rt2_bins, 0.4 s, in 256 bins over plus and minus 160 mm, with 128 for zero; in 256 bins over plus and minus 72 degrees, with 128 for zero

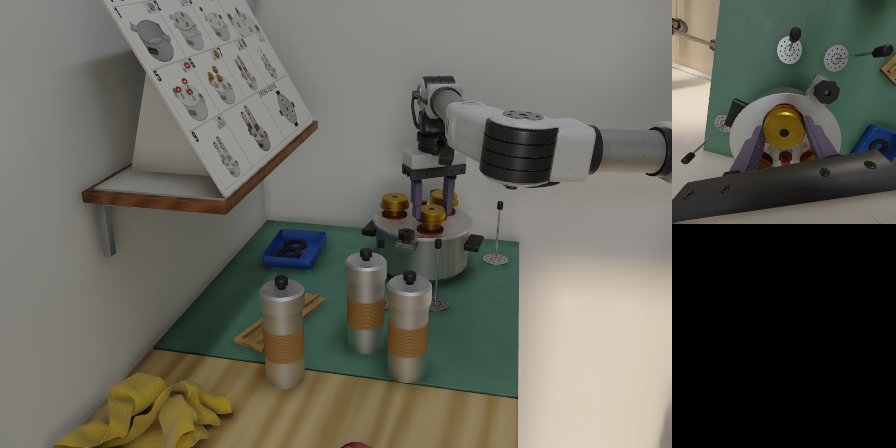R 730 -133 149, 0 0 -100, 77 63 0, 52. Base. Camera 466 1092 633, 33 -86 -38, -94 -35 -1

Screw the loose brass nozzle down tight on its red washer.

0 128 128 128 128 128 128 98 128 128 128
